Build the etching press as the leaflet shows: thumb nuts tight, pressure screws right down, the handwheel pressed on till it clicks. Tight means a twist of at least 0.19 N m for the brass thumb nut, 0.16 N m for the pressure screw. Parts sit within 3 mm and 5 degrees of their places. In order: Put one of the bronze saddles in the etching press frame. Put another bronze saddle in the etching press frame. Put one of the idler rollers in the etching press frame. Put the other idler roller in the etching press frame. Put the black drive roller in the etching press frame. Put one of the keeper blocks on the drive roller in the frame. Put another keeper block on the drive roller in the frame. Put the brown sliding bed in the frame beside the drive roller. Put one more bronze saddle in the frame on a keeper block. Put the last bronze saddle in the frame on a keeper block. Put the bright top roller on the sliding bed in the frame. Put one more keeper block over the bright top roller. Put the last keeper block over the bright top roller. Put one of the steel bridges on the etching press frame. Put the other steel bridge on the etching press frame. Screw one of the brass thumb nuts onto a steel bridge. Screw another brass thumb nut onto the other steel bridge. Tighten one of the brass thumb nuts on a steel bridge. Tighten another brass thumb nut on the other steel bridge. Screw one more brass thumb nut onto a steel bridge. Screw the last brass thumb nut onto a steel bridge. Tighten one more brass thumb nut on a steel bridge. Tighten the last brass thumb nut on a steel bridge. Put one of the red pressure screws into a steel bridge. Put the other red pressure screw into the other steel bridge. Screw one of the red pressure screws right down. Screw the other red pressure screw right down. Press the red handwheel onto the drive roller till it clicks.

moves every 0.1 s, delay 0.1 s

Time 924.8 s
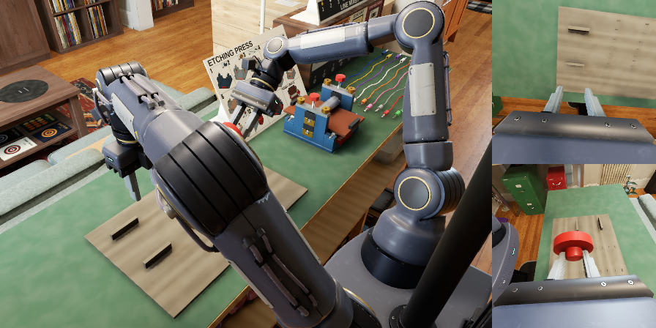C539 R495634441451565442423500564031e593570449 L452632390500600500564500577041e493563323

hold
hold
hold
B500499500
B500494500
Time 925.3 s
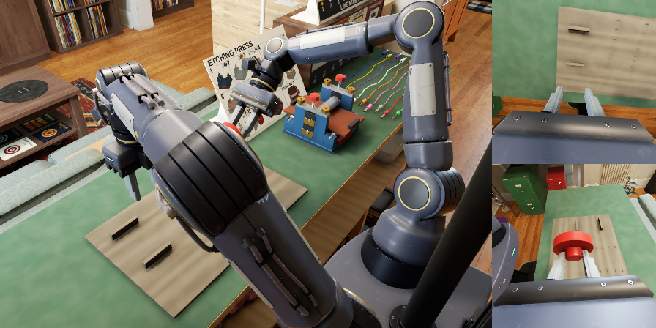C539 R495634441451565442423500564031e593570449 L452632390500600500564500577041e493563323

B500487500
L502499501 B500479500
B500472499
B500466499
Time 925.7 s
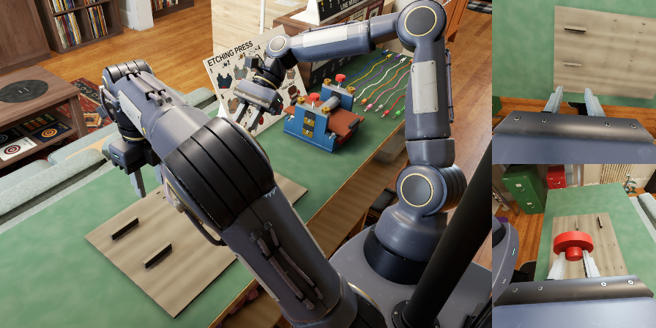C539 R499634446451565442423500564031e598570455 L456632395500600500564499577041e498563330

B500460500
B500455500
B500448499
B500444499
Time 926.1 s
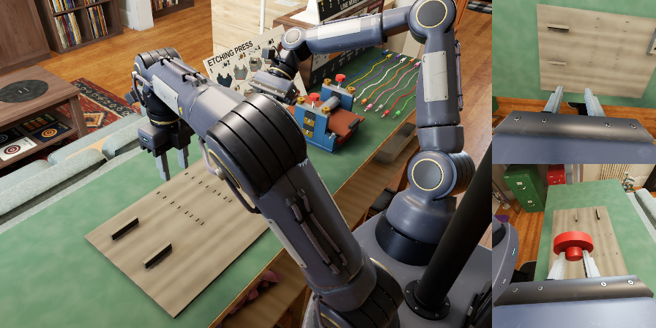C539 R511634460451565442423500564031e611570470 L468632409500600500564500577041e510563345

B500439499
B500435499
B499431499
B499431499
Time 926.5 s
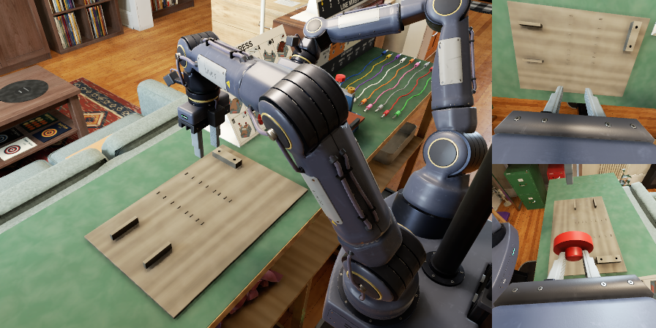C539 R528634481451565442424500564031e629570491 L485632430500600500564500577041e528563366

B500428499
B500428499
B500425499
B500426499
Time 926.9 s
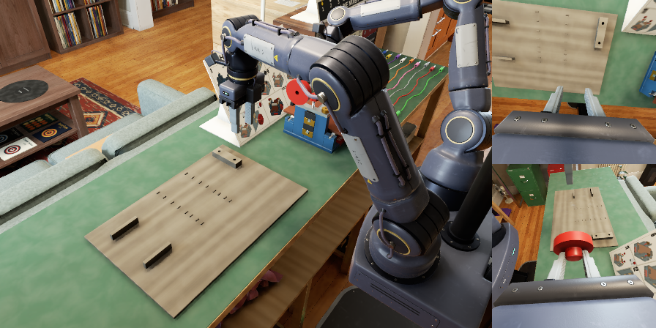C539 R548634504451565442424500565031e649570514 L505632454500600500564500577041e548563390

R501499499 B500426499
B500429499
B500431499
B500437499
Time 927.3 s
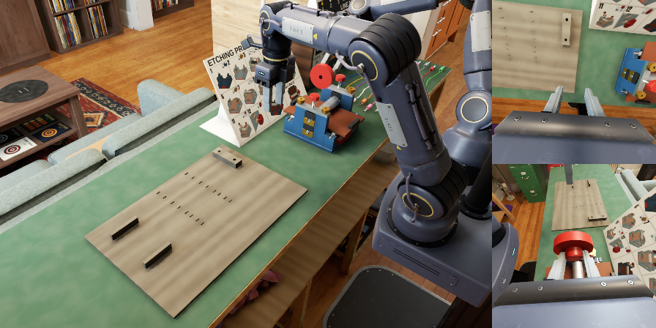C539 R569634529451565442424500565031e669570538 L526632479500600500564500576041e567563413

B499438499
B499443499
B500446500
B500454500
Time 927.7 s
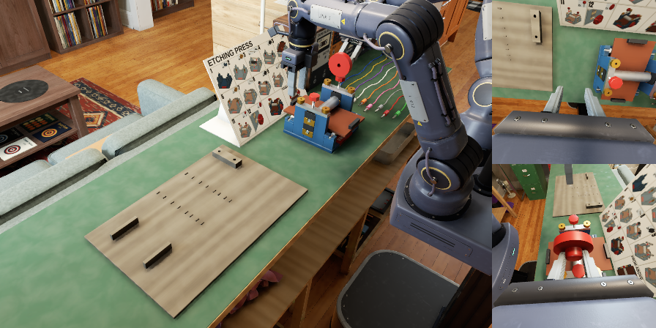C539 R586634548451565442424500565031e686570557 L543632498500600500565500576041e584563433

B500459499
B500465499
B500471500
B500479500
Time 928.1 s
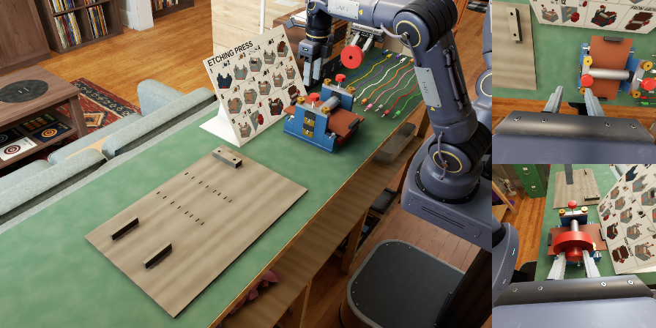C539 R597634561450565442424500565031e696570568 L554632511500600500565500576041e594563445

B500486500
B500493500
hold
hold
